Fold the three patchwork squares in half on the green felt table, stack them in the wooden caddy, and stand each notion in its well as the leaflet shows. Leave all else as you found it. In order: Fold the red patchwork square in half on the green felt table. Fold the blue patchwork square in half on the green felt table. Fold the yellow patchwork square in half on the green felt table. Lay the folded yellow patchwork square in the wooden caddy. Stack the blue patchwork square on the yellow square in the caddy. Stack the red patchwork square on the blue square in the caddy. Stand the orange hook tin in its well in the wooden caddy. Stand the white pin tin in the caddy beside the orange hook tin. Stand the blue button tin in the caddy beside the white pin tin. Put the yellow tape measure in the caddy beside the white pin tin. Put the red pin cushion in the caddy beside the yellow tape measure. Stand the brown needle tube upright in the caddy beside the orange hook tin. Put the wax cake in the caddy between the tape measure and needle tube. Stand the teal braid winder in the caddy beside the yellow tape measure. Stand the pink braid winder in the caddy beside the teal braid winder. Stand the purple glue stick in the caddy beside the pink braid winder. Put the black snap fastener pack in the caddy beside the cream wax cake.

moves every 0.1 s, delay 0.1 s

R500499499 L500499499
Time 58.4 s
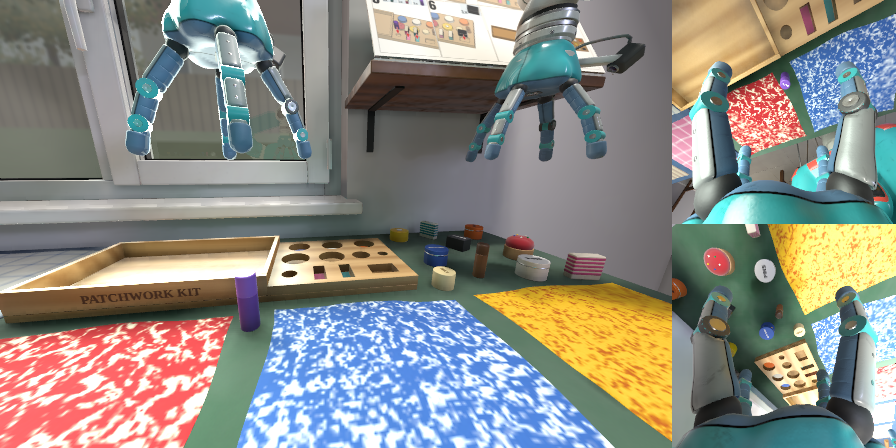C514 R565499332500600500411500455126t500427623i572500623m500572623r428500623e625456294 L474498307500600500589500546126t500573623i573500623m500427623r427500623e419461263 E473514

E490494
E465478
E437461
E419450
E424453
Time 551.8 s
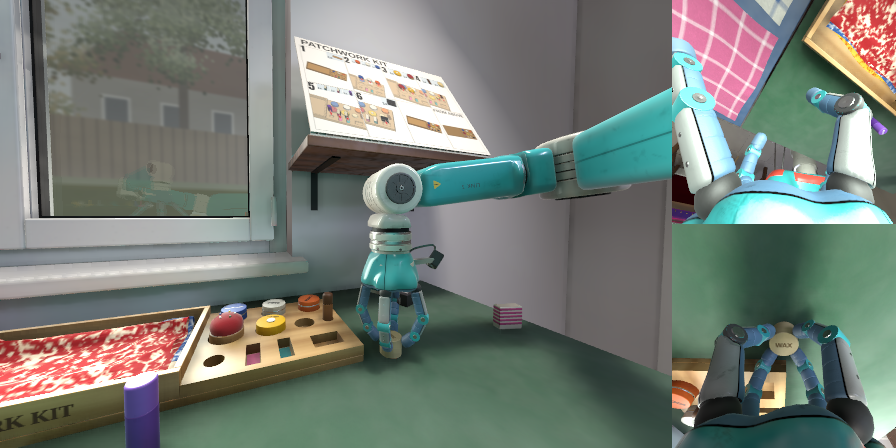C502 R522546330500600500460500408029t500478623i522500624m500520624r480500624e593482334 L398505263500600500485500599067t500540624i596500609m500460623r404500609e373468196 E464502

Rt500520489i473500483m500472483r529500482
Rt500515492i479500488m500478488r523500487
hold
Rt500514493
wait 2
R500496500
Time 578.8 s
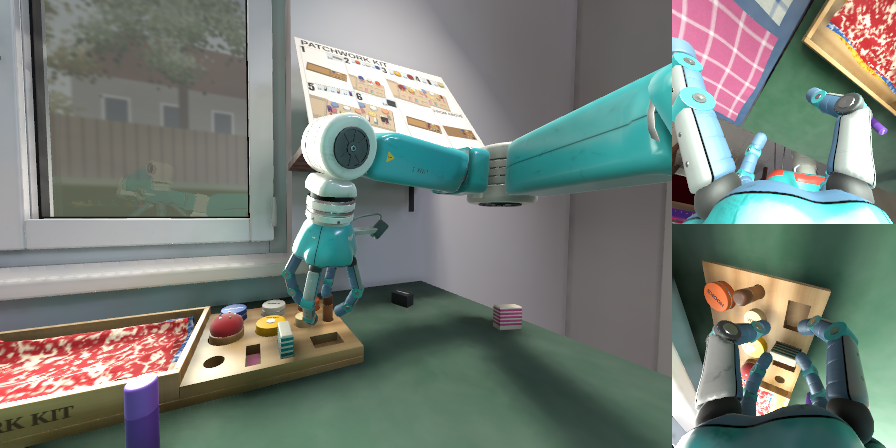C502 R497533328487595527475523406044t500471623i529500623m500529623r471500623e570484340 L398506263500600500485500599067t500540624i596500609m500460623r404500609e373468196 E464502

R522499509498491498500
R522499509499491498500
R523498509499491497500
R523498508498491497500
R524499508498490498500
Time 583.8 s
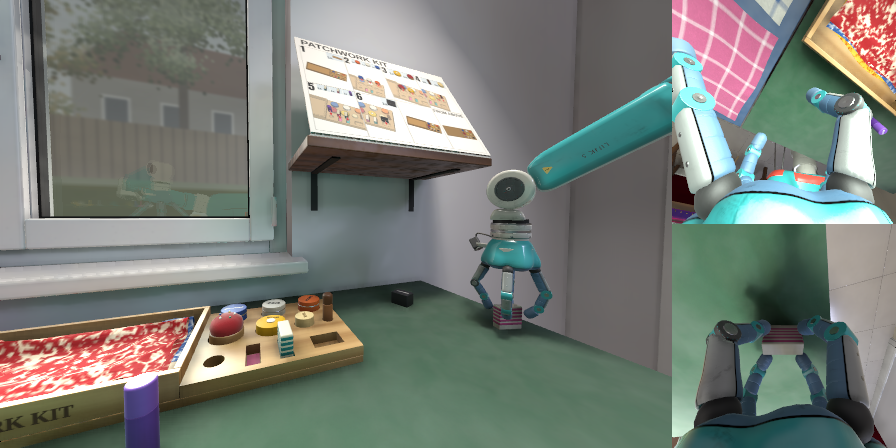C502 R580544350500600500577500436044t500471623i529500623m500529623r471500623e622454302 L398505263500600500485500599067t500540624i596500609m500460623r404500609e373468196 E464502

hold
Rt500503500i496500500m500497500r503500500
Rt500504500i495500500m500496500r504500500
hold
Rt500504500i495500500m500496500r504500500
Rt500504500i495500500m500496500r504500500
Ri495500500r504500500
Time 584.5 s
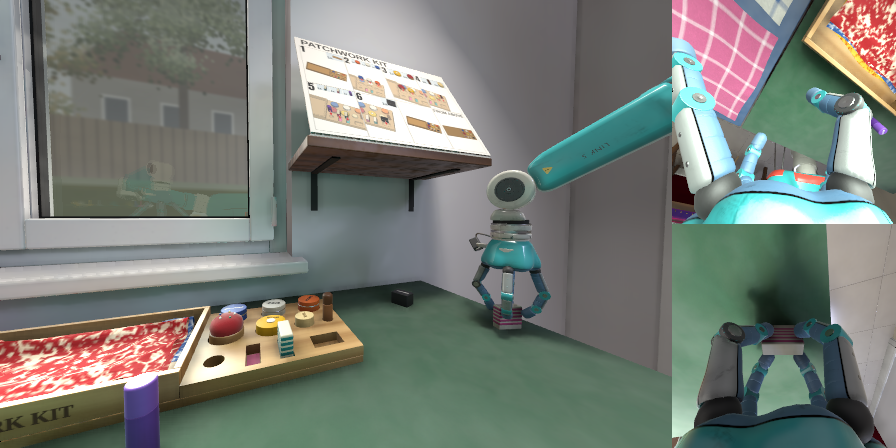C502 R580544350500600500577500436035t500476623i523500623m500525623r475500623e622454302 L398505263500600500485500599067t500540624i596500609m500460623r404500609e373468196 E464502

Rt500504500i495500500m500496500r504500500
Rt500504500i495500500m500496500r504500500
Ri495500500r504500500
Rt500504500i500500499m500501500r505500500
Rt500505498i491500496m500492497r508500497
Rt500510494i482500490m500482491r517500491
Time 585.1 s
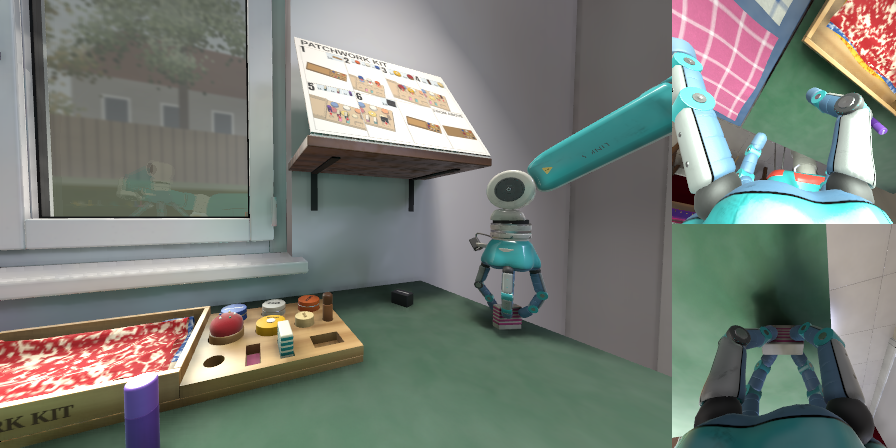C502 R580544350500600500577500436027t500481623i518500624m500521623r480500623e622454302 L398505263500600500485500599067t500540624i596500609m500460623r404500609e373468196 E464502

Rt500515491i475500486m500475486r523500486
Ri477500487m500477488
Rt500513493i478500487m500478488r521500488
hold
hold
R500494499
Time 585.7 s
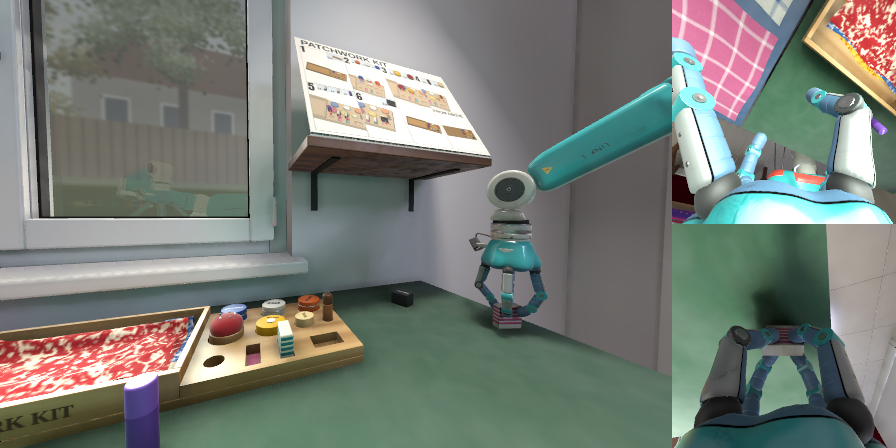C502 R580544350500600500577500436022t500484621i516500622m500519622r482500622e622454302 L398505263500600500485500599067t500540624i596500609m500460623r404500609e373468196 E464502

R499489499
R498488499
R498489499
R496490499500503500500
R492491499500506500500
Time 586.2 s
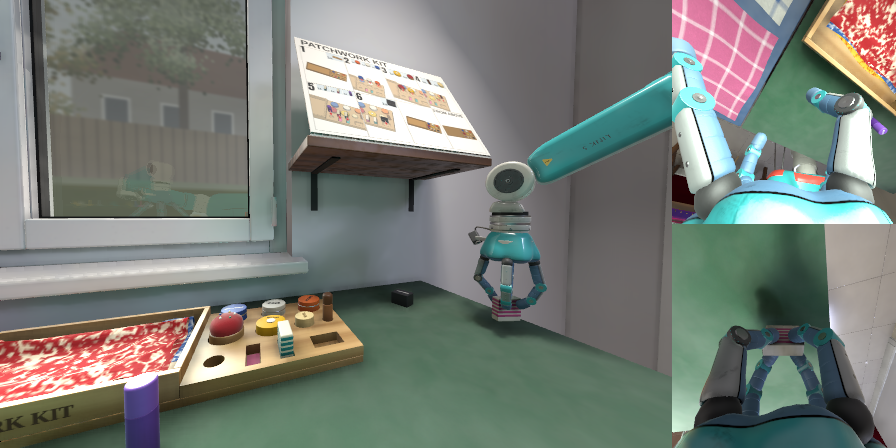C502 R579540349500600500577500436022t500484621i516500622m500519622r482500622e622453301 L398505263500600500485500599067t500540624i596500609m500460623r404500609e373468196 E464502

R487492498500507500500
R484492497500508500500
R481492497500508500500
R479493496500509501500
R479494496500509501500
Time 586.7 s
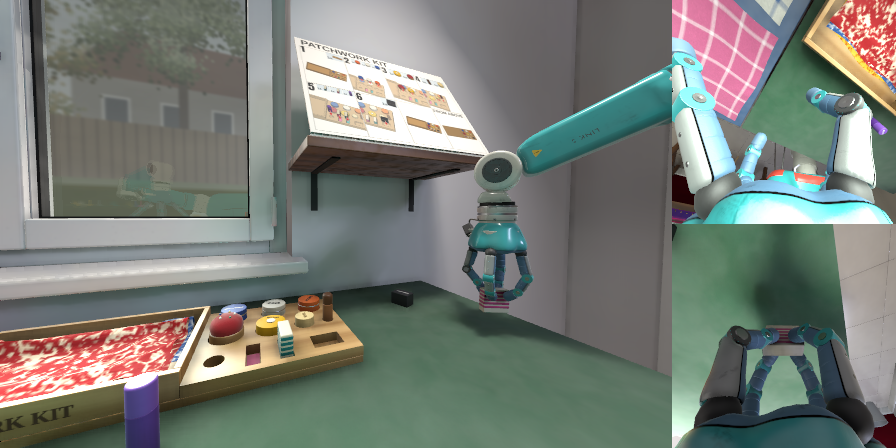C502 R572536348501600500568500426022t500484621i516500622m500519622r482500622e621455303 L398505263500600500485500599067t500540624i596500609m500460623r404500609e373468196 E464502

R479495496500509500500
R479495495500510500500
R479495495500510500500
R478495495500510500500
R477495494500511500500
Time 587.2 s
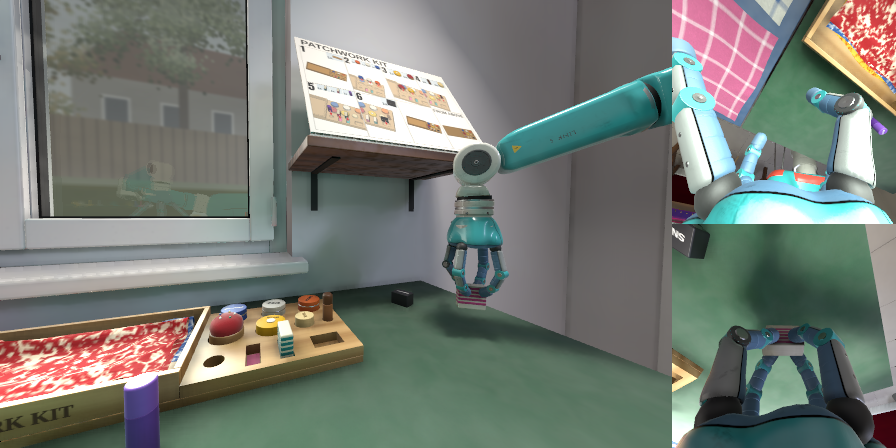C502 R560533346500600500553500415022t500484621i516500622m500519622r482500622e619459309 L398505263500600500485500599067t500540624i596500609m500460623r404500609e373468196 E464502

R477495494500511500500
R477495494500511500500
R476495493500511500500
R475495492500511500500
R474496493500511501500e484510517
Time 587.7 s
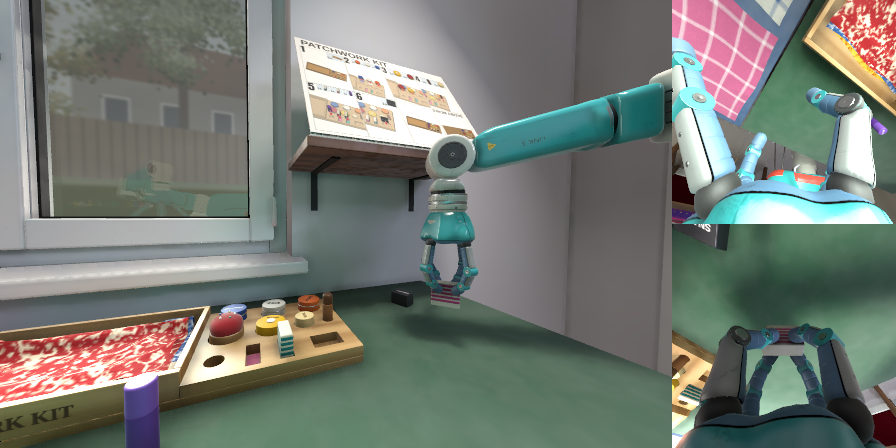C502 R547531343501600500534500406022t500484621i516500622m500519622r482500622e614466318 L398505263500600500485500599067t500540624i596500609m500460623r404500609e373468196 E464502

R474496493500511501500
R475496492500511500500
R475496491500511500500
R474497492500511500500
R474497492500511500500
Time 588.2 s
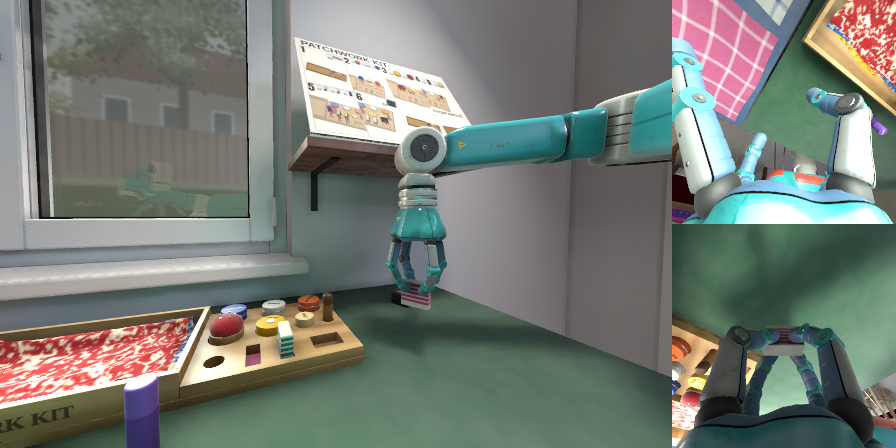C502 R533530339500600500514500401022t500484621i516500622m500519622r482500622e604472327 L398506263500600500485500599067t500540624i596500609m500460623r404500609e373468196 E464502

R474497491500511500500
R475497491500511500500
R475498491500511500500i479501488r521501488
R475498491500510500500
R475498490500510500500
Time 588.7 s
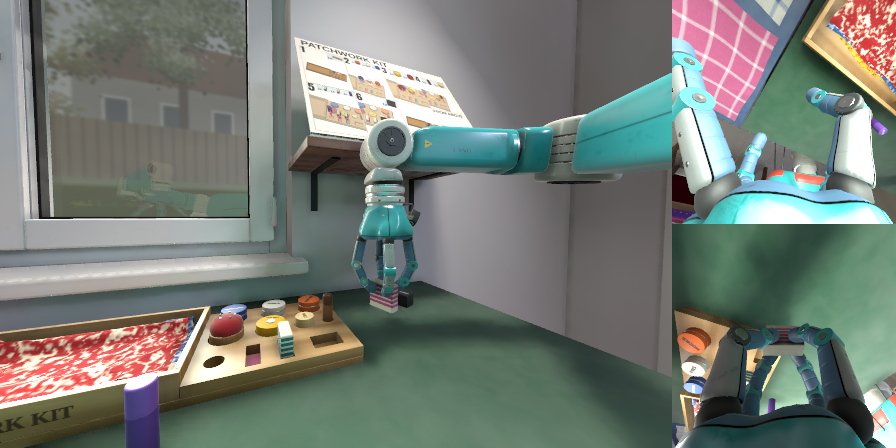C502 R519529335500600500492500400022t500484621i516500622m500519622r482500622e591477335 L398506263500600500485500599067t500540624i596500609m500460623r404500609e373468196 E464502

R475498490500510501500
R476498490501509501500
R477498490501509500500
R476498490500509500500e472499505
R477498490500509500500e473499504
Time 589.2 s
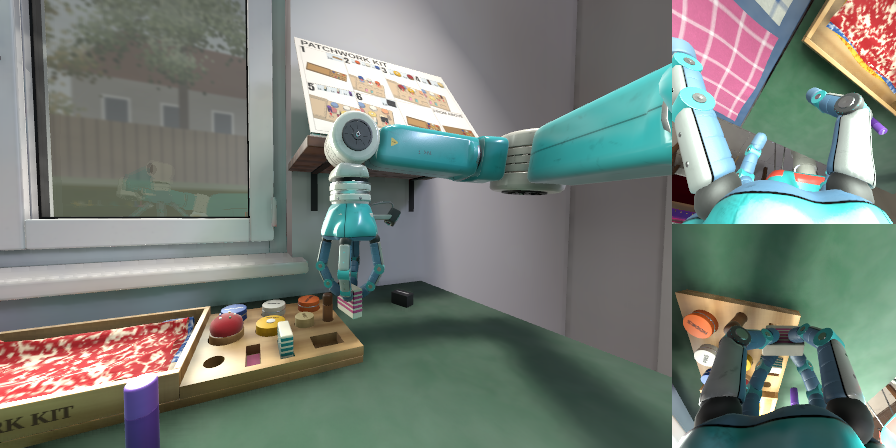C502 R506529329500600500474500403022t500484621i516500622m500519622r482500622e577480339 L398506263500600500485500599067t500540624i596500609m500460623r404500609e373468196 E464502

R478498490500508500500i479501488r521501488
R478499491500508500500i479501488r521501488
R479498492500506501500i479501488r521501488
R480498492500504501500i479501488r521501488
R480498493i479501488r521501488
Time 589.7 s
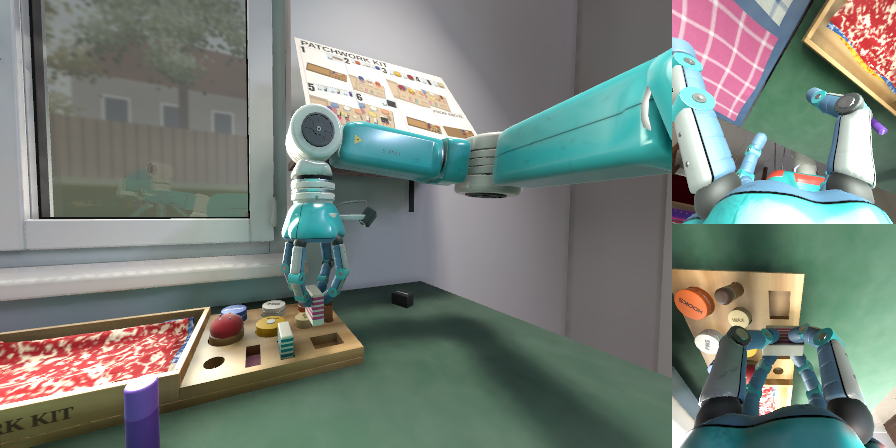C502 R493529325500600499460500408022t500484621i516500622m500519622r482500622e563481341 L398506263500600500485500599067t500540624i596500609m500460623r404500609e373468196 E464502

R480499494i479501488r521501488
R480500494501500500500i479501488r521501488
R480501494i479501488r521501488
R482503495i479501488r522501488
R485504496i479501488r522501488
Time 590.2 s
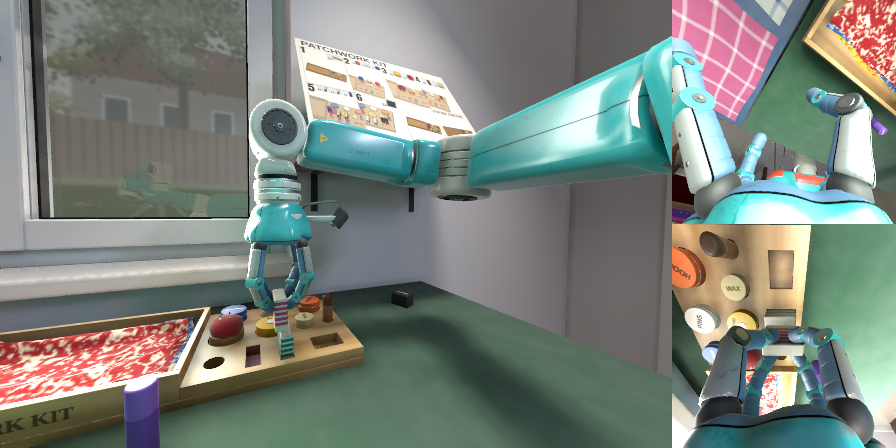C502 R482530321500600500459500409022t500484621i516500622m500519622r482500622e551482340 L398506263500600500485500599067t500540624i596500609m500460623r404500609e373468196 E464502

R489505497t500512494i479501488r522501488
R492506497i479501488r522501487
R495508498i479501488r522501487
R496510498i479501488r522501488
R498511499i479501488r521501488
